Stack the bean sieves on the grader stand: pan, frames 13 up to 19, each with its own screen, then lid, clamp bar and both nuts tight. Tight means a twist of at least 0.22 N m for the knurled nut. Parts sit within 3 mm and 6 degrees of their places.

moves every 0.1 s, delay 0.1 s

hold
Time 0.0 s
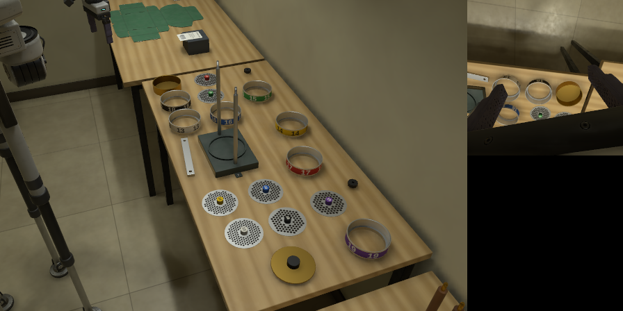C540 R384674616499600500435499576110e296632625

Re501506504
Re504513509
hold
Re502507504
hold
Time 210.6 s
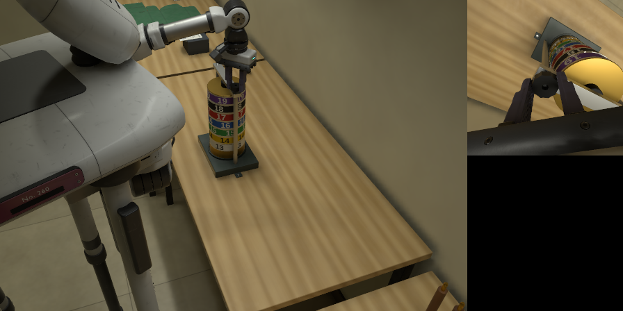C540 R503679536499600501417499556032e417641515

R500501500500522500500
hold
hold
hold
R500501500500492500510
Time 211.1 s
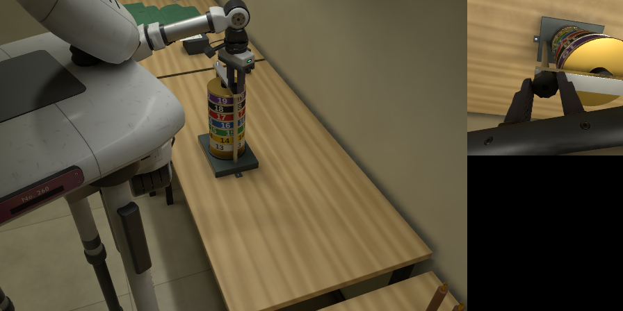C540 R503679536499600501435499576032e417641515

R500501500500482500500
R500501500500465500500
R500501500500450500500
R501499500501442500500e499478491
R501499500501441500500
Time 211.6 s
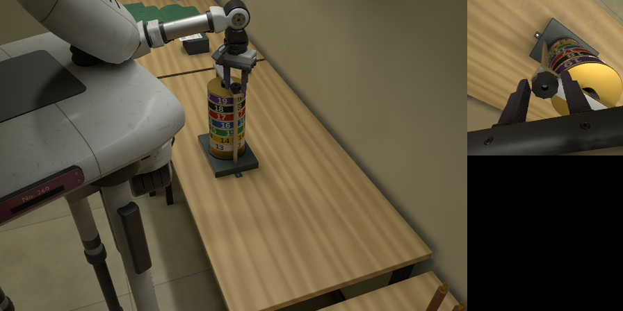C540 R502679536499600501405499530042e417638514

R500499500500441500500e500490495
R500500500500441500500e500496498
R500500501500441500500e500503501
R500499500501441500500e499498499
R500500500500441500500e499503501
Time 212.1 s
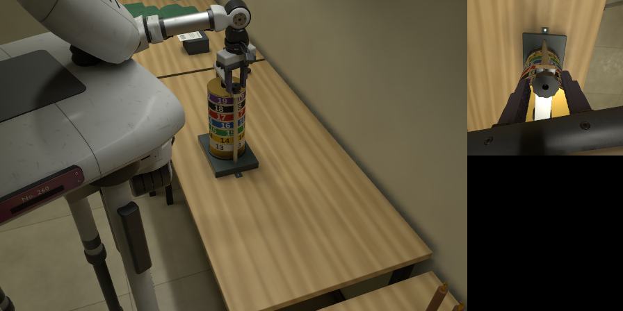C540 R502679536498600501426499432042e417632512

R500500500500442500500e499498499
R500501500500442500500e499503501
R500500500501441500500e499498499
R500500500501441500500e499503501
R499500500501441500500e499498498
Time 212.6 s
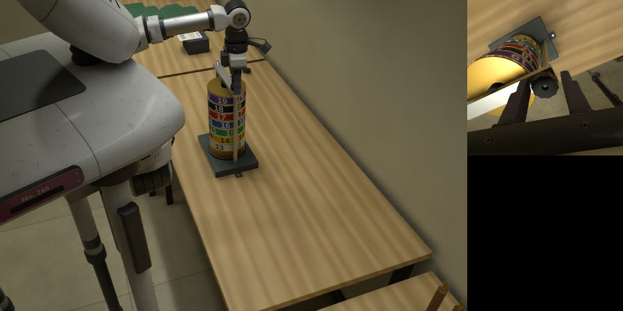C540 R503679536498600501521501402042e417632512

R500500500500441500500e500499499
R500499500500441500500e501497499
R500500500500441500500e500500500
R500500500501441500500e498499499
R500500500501441500500e499505502
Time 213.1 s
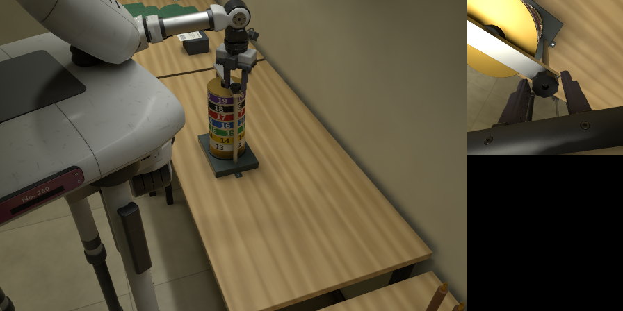C540 R502679536498600501595502470042e417632511

R500500500501443500500e500500500
R500501500500451500500e500496498
R500500500500463500460e501503502
R500500500500486500460
R500500500500509500460
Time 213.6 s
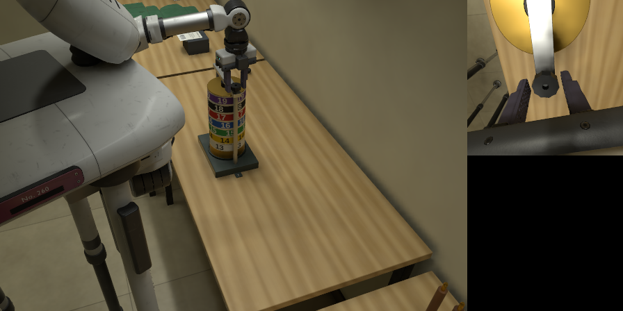C540 R502679536499600501587501550042e416632511

R500500500500533500500
R499500500500549500490
R499500500499557500490e502523510
R499500500499559500490e500513505
R499500500499559500500e499504501
